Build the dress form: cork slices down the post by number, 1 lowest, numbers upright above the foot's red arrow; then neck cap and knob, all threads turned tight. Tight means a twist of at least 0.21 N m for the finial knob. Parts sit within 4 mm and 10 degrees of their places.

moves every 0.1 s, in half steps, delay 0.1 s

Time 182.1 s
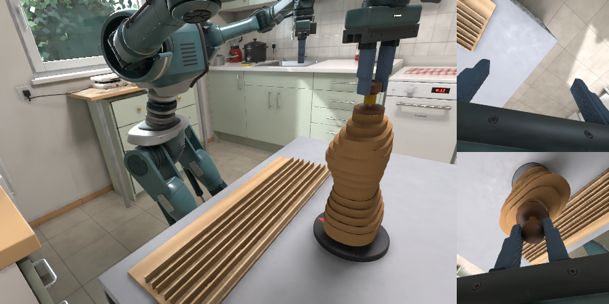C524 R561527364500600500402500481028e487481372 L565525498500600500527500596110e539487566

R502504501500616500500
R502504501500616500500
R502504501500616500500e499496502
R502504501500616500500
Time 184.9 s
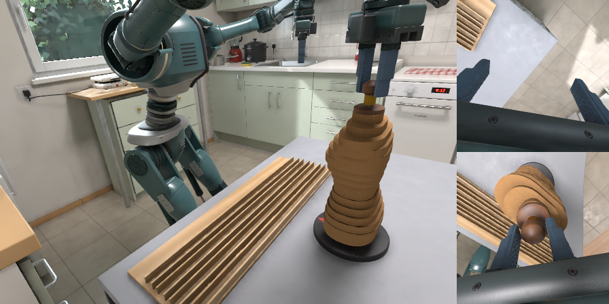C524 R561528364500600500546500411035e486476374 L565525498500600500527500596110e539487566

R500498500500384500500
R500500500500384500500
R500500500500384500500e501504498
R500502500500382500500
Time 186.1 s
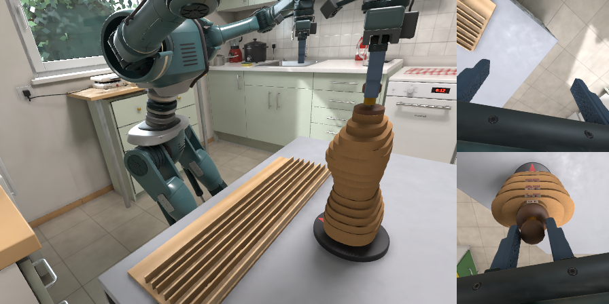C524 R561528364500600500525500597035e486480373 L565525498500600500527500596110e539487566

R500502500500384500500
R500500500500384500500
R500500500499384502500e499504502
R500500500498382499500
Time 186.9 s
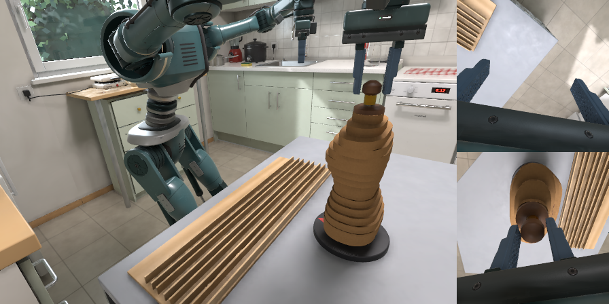C524 R561528364500600500401500516035e486482372 L565525498500600500527500596110e539487566

R500500500500382500500e500502500
R500502500500384500500
R500500500500384500500
R498500499500384500500
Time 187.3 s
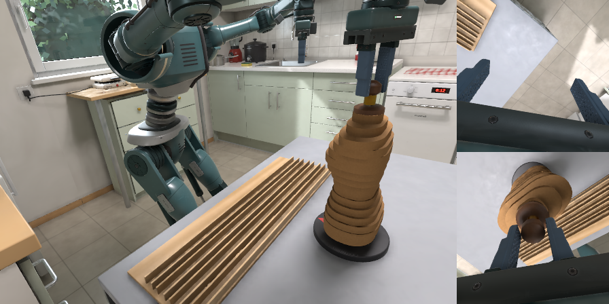C524 R561528364500600500422500437035e487483372 L565525498500600500527500596110e539487566

R500500500500390500500e498500499
R500500500500428500500
hold
hold
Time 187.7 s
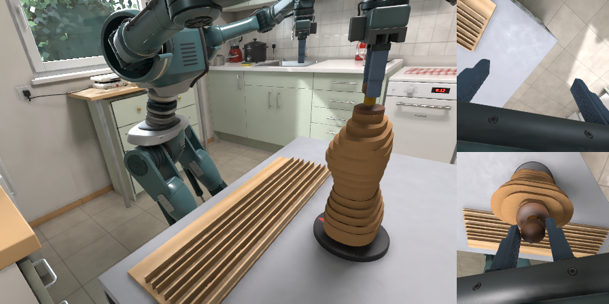C524 R560528364500600500474500403035e487483372 L565525498500600500527500596110e539487566

R501500498500500500484
hold
hold
hold
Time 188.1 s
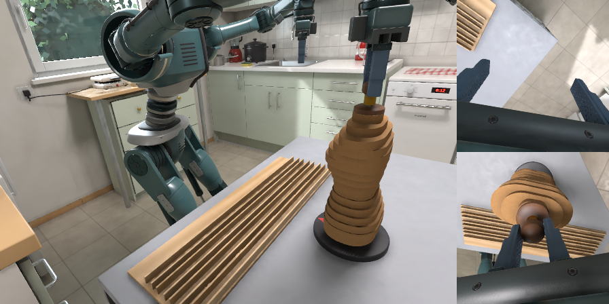C524 R561528364500600500475500403028e487483372 L565525498500600500527500596110e539487566

hold
hold
R502500501500546500500
R502500501500594500500
R502500501500616500500e496494502
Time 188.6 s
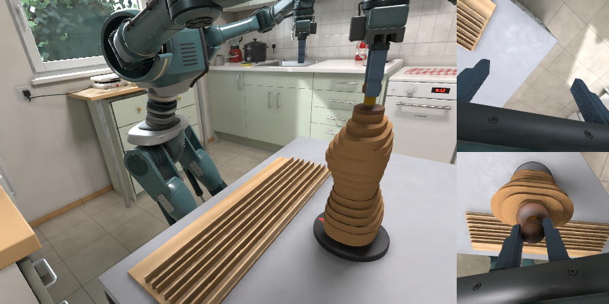C524 R561528364500600500446500416028e487483372 L565525498500600500527500596110e539487566

R500500500498616499500
R500500500498616499500
R500500500500616500500e499494502
R500500500500618500500
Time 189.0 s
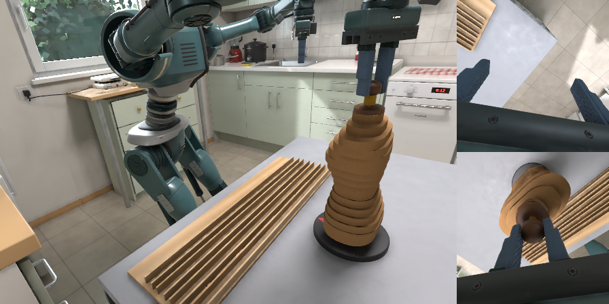C524 R561528364500600500401500483028e486482372 L565525498500600500527500596110e539487566

R500500500500618500500
R499500502500618500500
R499500502500618500500e499492502
R499500502500616500500
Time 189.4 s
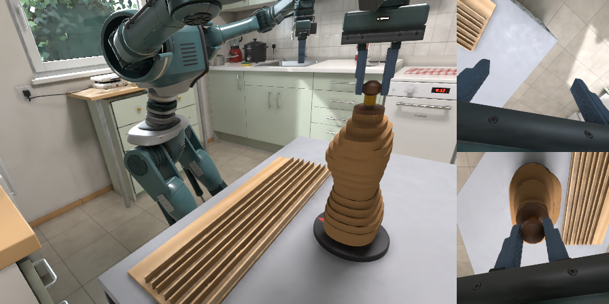C524 R561528364500600500422500563028e487481372 L565525498500600500527500596110e539486566

R499500502500616500500
R499500502500616500500e499494502
R499500502500618500500
R499500502500618500500
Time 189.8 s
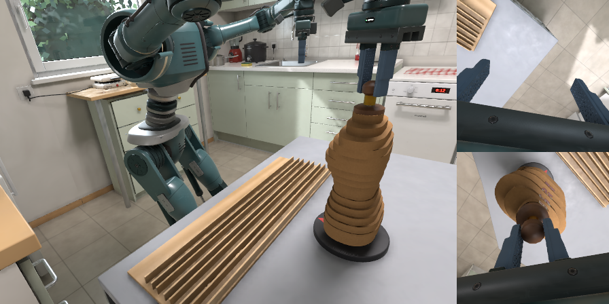C524 R561528364500600500494500600028e487480373 L565525498500600500527500596110e539486566

R499500502500618500500e500492503
R499500502500616500500
R499500502500616500500
R499500502500616500500e499492502
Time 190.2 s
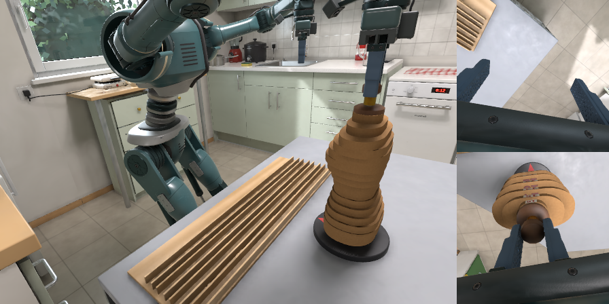C524 R561528364500600500577500564028e486479373 L565525498500600500527500596110e539487566

R499500502500618500500
R499500502500618500500
R499500502500616500500e500492503
R499500502500616500500
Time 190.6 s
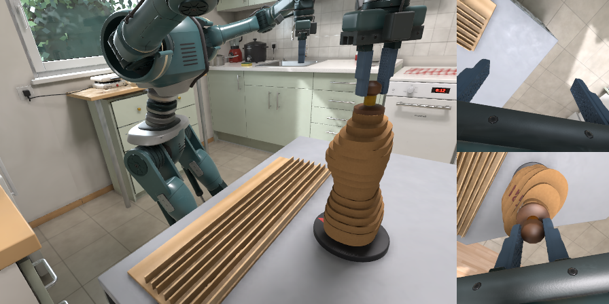C524 R561528364500600500600500495028e486478373 L565525498500600500527500596110e539487566

R500500503500618500500
R500500503500618500500e500492503
R500500503500616500500
R499502502500616500500
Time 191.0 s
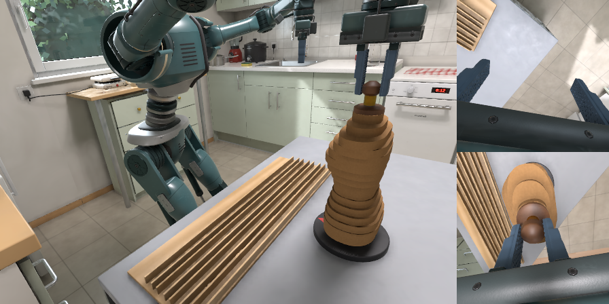C524 R561528364500600500563500423028e486476374 L565525498500600500527500596110e539486566

R499502502500610500510e499490504
R499502502500570500507
R499500502500528500500
hold
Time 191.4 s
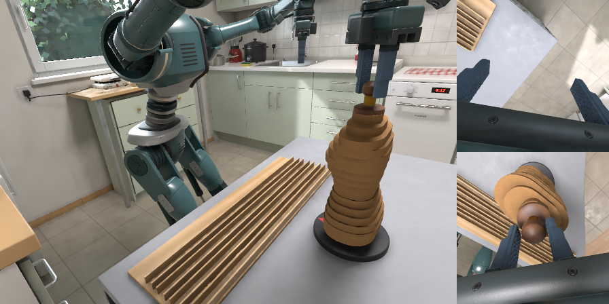C524 R561528364500600500516500401035e486475375 L565525498500600500527500596110e539487566

R501500498500492500500
R501500498500456500500
R500500500500416500500
R500500500500394500500e500506497
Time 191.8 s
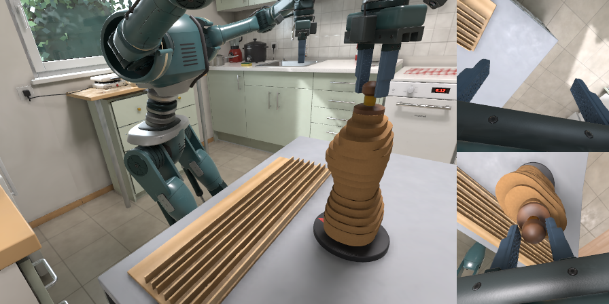C524 R561528364500600500544500410035e486476374 L565525498500600500527500596110e539487566

R500500500500390500500
R500500500500392500500
R500500500500392500500e500506497
R500502500500390500500
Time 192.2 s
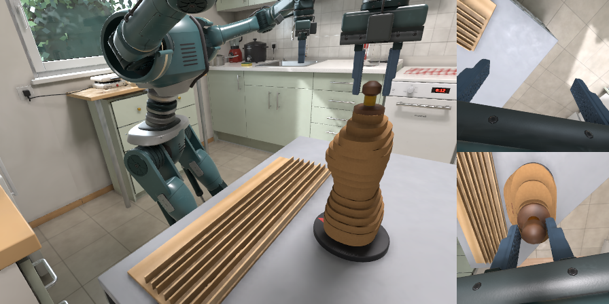C524 R561528364500600500597500477035e486477373 L565525498500600500527500596110e539487566

R500500500500390500500
R500500500500392500500e503504500
R500500500500392500500
R502500501500390500500
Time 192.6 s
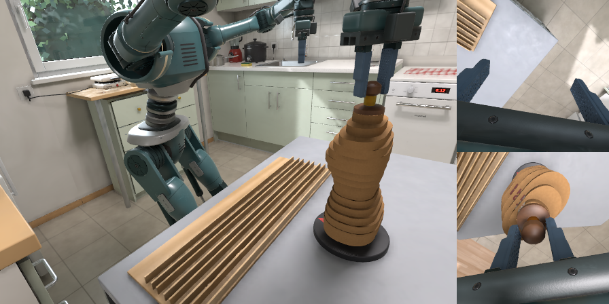C524 R561528364500600500590500543035e486478373 L565525498500600500527500596110e539487566

R500500500500390500500
R498500499500392500500e501502498
R500500500500392500500
R500498500500390500500
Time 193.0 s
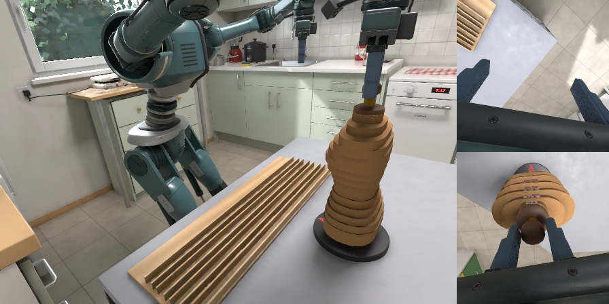C524 R561528364500600500533500594035e486480373 L565525498500600500527500596110e539487566

R500500500500390500500e501504498
R500500500500392500500
R500500500500392500500
R500502500500390500500e500504500
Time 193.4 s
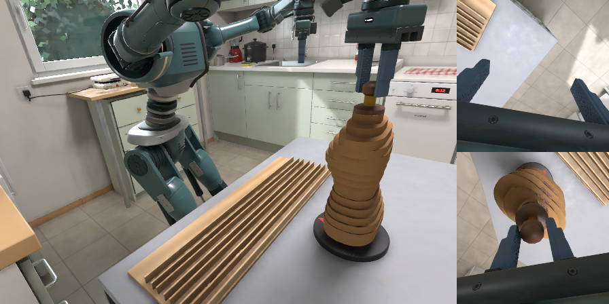C524 R561528364500600500457500590035e487481372 L565525498500600500527500596110e539487566

R501502498498390499500
R500498500498390499500
R500500500500392500500
R500500500500392500500e500500500
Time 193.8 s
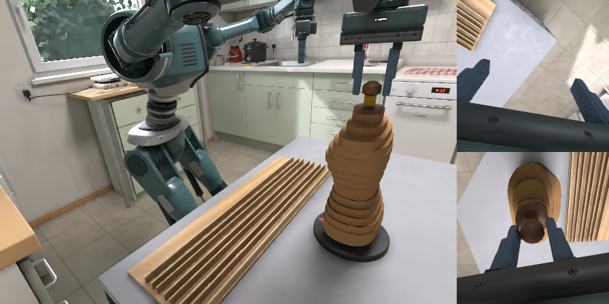C524 R561528364500600500406500534035e486482372 L565525498500600500527500596110e539487566

R500500500500390500500
R500500500500390500500
R500500500500390500500
R500502500500392500500e498500499
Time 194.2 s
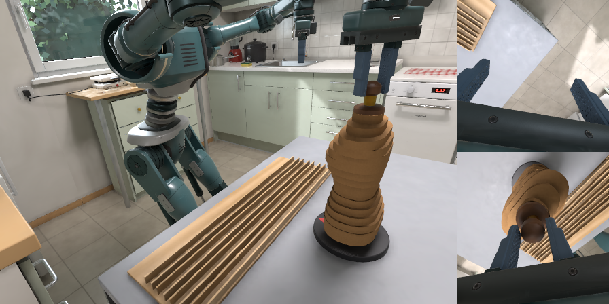C524 R561528364500600500414500449035e487483372 L565525498500600500527500596110e539487566

R500500500500392500500
R500498500500390500500
R500500500500398500500
R500500500500434500500
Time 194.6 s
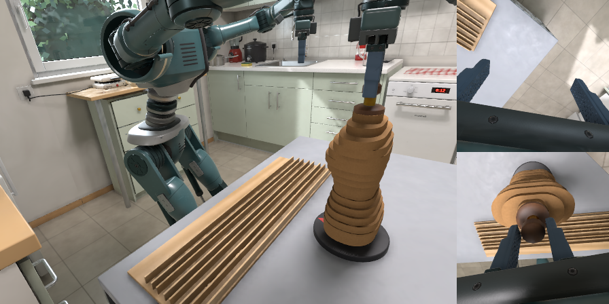C524 R561528364500600500464500407035e487484372 L565525498500600500527500596110e539487566

hold
hold
R500500500500500500484
hold
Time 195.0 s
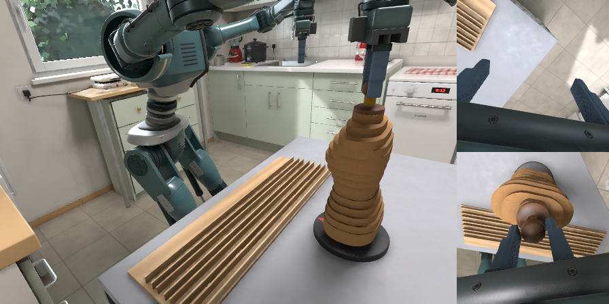C524 R561528364500600500475500403031e487484372 L565525498500600500527500596110e539487566

hold
hold
hold
hold
R502500501500546500500e498492503
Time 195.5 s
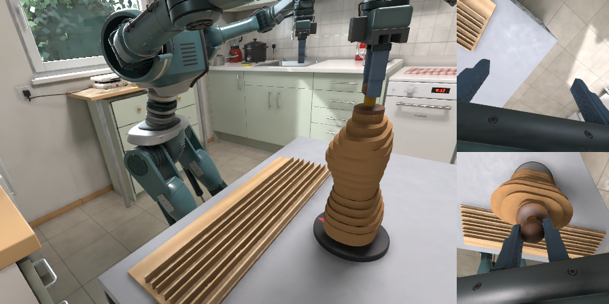C524 R560528364500600500475500403028e487484372 L565525498500600500527500596110e539487566

R502500501500594500500
R502500501500616500500
R502500501498616499500e497494500
R500500500498616499500
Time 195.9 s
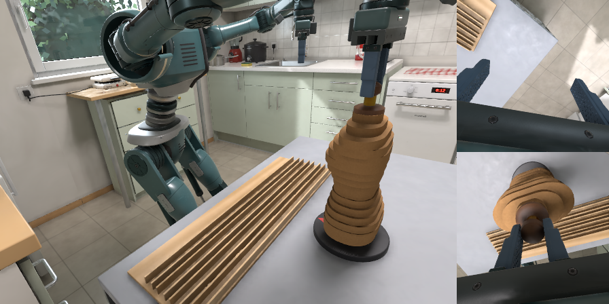C524 R561528364500600500417500445028e487483372 L565525498500600500527500596110e539487566

R500500500500618500500
R500500500500618500500e499494502
R500500500500618500500
R500500500500616500500
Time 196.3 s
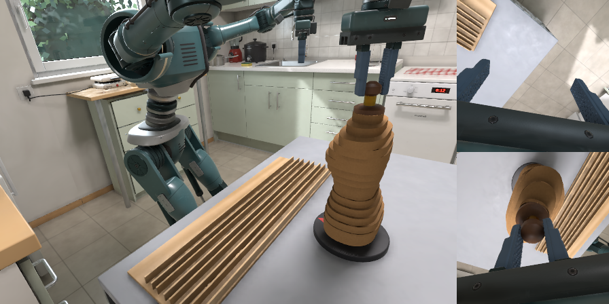C524 R561528364500600500403500526028e487481372 L565525498500600500527500596110e539486566

R500500500500616500500e500494503
R499500502500616500500
R499500502500618500500
R499500502500618500500e499494502
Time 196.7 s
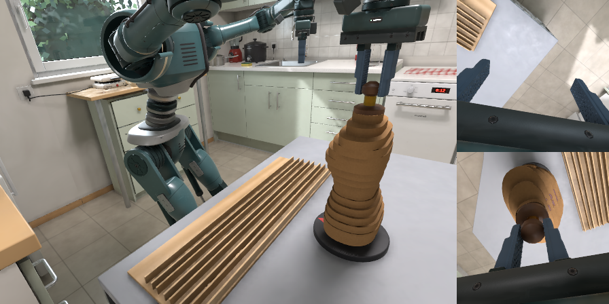C524 R561528364500600500454500589028e487481372 L565525498500600500527500596110e539487566

R499500502500618500500
R499500502500616500500
R499500502500616500500e497494500
R499500502500616500500
